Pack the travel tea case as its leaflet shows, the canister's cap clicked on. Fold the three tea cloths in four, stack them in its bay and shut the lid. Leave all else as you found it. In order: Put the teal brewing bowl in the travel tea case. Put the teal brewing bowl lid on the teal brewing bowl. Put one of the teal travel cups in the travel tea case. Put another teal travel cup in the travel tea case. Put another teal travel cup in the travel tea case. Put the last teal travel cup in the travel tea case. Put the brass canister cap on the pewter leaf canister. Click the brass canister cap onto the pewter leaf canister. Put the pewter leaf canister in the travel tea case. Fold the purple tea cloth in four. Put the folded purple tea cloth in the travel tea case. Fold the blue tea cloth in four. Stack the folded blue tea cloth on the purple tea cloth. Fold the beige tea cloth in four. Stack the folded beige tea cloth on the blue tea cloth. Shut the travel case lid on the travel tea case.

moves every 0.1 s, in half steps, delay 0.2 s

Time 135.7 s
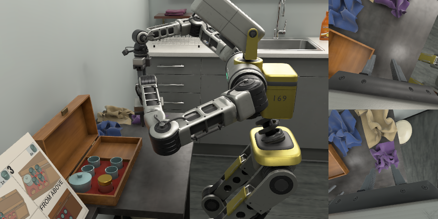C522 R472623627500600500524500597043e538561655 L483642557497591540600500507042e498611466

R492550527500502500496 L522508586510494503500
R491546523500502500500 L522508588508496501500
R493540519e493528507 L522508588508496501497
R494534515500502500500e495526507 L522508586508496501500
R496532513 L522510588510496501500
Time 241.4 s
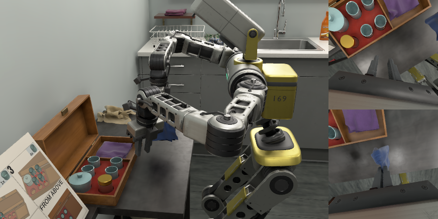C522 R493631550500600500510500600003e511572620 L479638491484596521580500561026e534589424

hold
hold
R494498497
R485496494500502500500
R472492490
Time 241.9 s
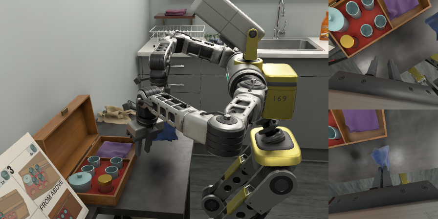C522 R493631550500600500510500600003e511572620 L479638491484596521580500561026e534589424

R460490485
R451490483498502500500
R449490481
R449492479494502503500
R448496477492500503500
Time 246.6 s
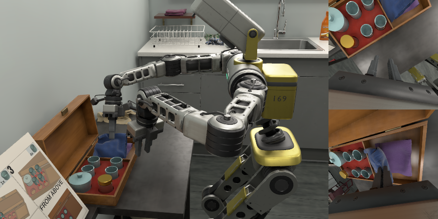C522 R446649540495592462511538592003e506595605 L479638491484596521579500561026e534589424

R503520522496500501500
R503520522496500501500
R503522520496500501500
R502518516
R502510512498500500500
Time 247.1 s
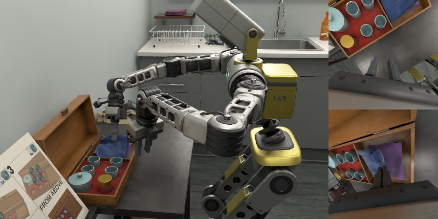C522 R447656547494591459511541591003e507600614 L479638492484596521580500561026e534589424

R501506508
hold
hold
hold
R500500500498500500500
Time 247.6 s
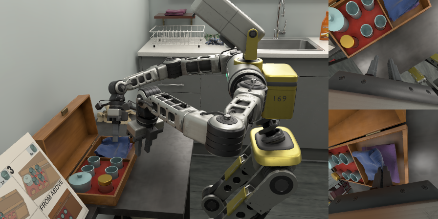C522 R448658549494591458511542590003e508601616 L479638491484596521579500561026e534589424

R500502502496500501500
R501506504494500501500
R501508506492500501500
R501510508492500501500
R501510508492500501500
R501508504494500501500
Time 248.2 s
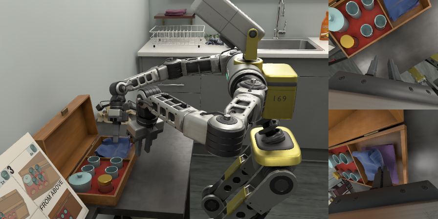C522 R448659550493589454511546588003e508603618 L479638491484596521580500561026e534589424

R501504504496500501500
R500502502
R500502502498500500500
hold
R500500500
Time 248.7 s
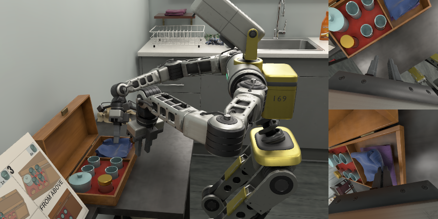C522 R448661551493587450510550586003e510605621 L479638491484596521580500561026e534589424

hold
hold
R501500504500500500511
R501500508500500500522e501490508
R501498510e501488510
R502494512500500500505e501496510
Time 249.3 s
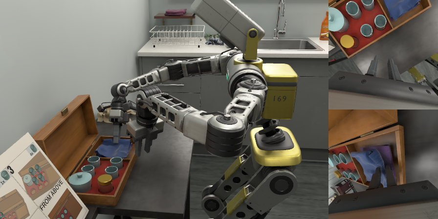C522 R448661552493586450510550586025e510605621 L479638491484596521579500561026e534589424

R502490516
R503484522
R504476526
R504470530500500500496
R505464538
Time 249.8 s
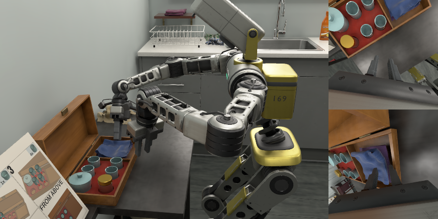C522 R449658556493586450510550586030e510603625 L479638491484596521580500561026e534589424

R506460542500500500493
R506462546
R507468552500500500496
R507478548
R505488536
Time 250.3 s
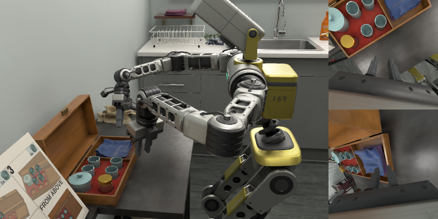C522 R450648567493586450510550586016e513599634 L479638491484596521580500561026e534589424

R503494520
hold
hold
hold
R500504512506502497497 L498504516500496500500
R502508530512504496500 L497508535500488500500e472490516
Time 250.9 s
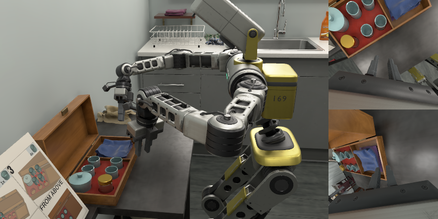C522 R451646574492586450510550586016e516597639 L479638491484596521579500561026e534589424

R503512550517508494497 L496512561500480502500
R503514566521510493495 L493514580503474504500
R504514572523512493500 L494518586502472502500
R504514572525512492493 L494516586502472502500
R504514572525512492500 L494516586503470504500
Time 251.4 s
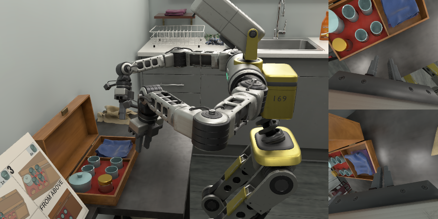C522 R452648583494592461517539590006e517595641 L478640504480596519571500571026e524588430

R504514572525512492500 L493516584503470504500
R503518568523510493500 L494514572502476502500e446496564
R504520558520508495500e501490504 L495510551502482502500
R503524548518504496500 L498504527
R502528542516500498500
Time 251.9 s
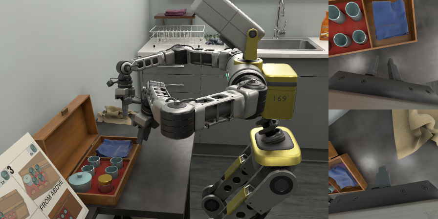C522 R452652603497599483529517594000e519592644 L476645526474595515550501586026e506588447

R502532540514500498500
R501532538512500498500
R502530526510500499500
R502528512
R501526504502500500500
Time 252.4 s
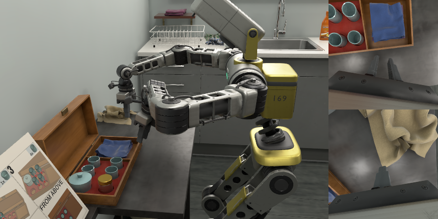C522 R453660615500600497531502595000e519593644 L476645529473595514547500588026e503588450

R500524502
R498520500
R500516500
R502512498
R505508493
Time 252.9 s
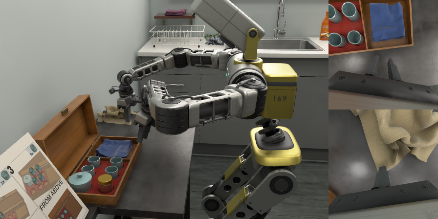C522 R453667617500600500531500595000e518596643 L476645529473595514547500588026e503588450

R511504488
R516502484
R519502479
R521504477
R521504477
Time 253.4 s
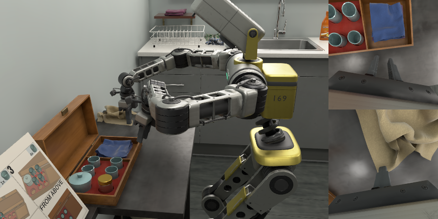C522 R456668614500600500531500595000e519596644 L476645529473595514547500588026e503588450

R523502477
R523504477
R521504477
R523502475
R523504475
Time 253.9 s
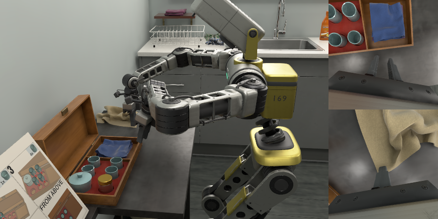C522 R461668608500600500531500595000e520595646 L476645529473595514547500588026e503588450

R523504477
R523502477
R523504477
R521502477
R518498481
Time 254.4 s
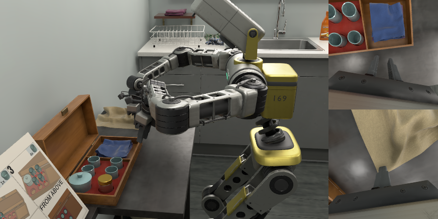C522 R466668602500600500531500595000e521595646 L476645529473595514547500588026e503588450

R512494488
R507482495
R502470502500500500510
R501466510500498500508
R503464522500496500512
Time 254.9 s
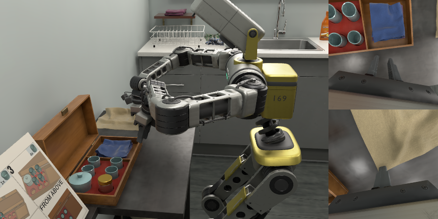C522 R470666598500600500531500595000e521594647 L476645529473595514547500588026e503588450

R504464532500494500500
R505464538500494500515
R506464540500492500500e524476525
R506464540500492500505
R505470534500494500500
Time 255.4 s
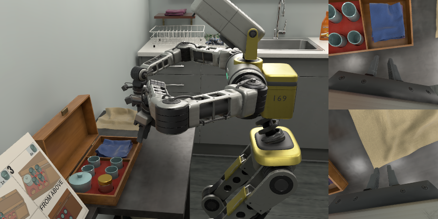C522 R471655606499600500526500596022e526588653 L476645529473595514547500588026e503588450

R503478524500496498500
R502488512
hold
hold
hold
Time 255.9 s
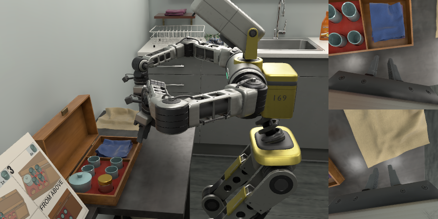C522 R472649612500600500522500597027e529586656 L476646529473595514547500588026e503588450

R499502508500498502500 L498500516500496500500
R501504518501498504500 L496502533500492500500
R500508530501498504500 L494506555500488500500
R499510536501496506500 L492506574500482500500
R498512541501496506500 L490506586500480500500
R500512542501496506500 L490506588500480500500
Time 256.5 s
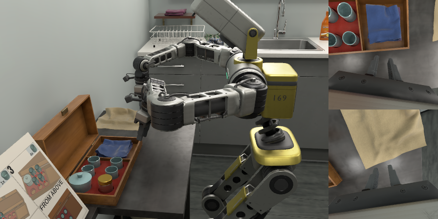C522 R472650616498600500521500598027e531586658 L475646536472595513542500591026e499588457

R498512545503496506500 L492508588500480500500
R498512545503494508500 L492508586500482500500
R500512544501494508500 L490506586502482502500e491502596
R500510542501496506500 L490506588502480502500e498502599
R500510542501496506500 L492506588500480500500e504506600
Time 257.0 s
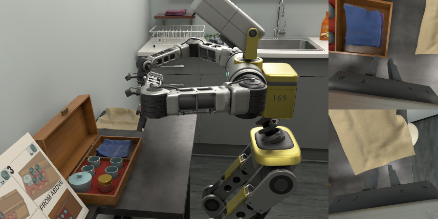C522 R472654629491600501516500599027e539589664 L472648562470595506523500597026e491590489

R498510543501496508500 L492508586500482500500e512508597
R498512543501496508500 L493514578500486502500e516508585
R498510541501496506500e522498511 L495520565502490502500
R499514535501496504500e515496508 L496524555
R500518526501496504500e511506507 L497530549
